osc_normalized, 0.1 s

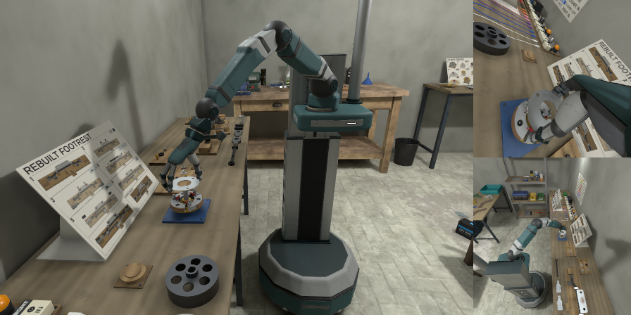R 522 -511 112, 0 0 -100, 65 -76 0, 89, tips 16 -5 124, 21 100 125, 5 100 126. Base. Camera 1266 -285 508, -92 -7 -39, -6 100 -4

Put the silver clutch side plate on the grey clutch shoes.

[0.002, -0.001, -0.058, 0.000, 0.000, 0.000, -0.55, 0.000, 0.000, 0.000, 0.000, 0.000, 0.000, 0.000, 0.000, 0.000, 0.000, 0.000, 0.000]
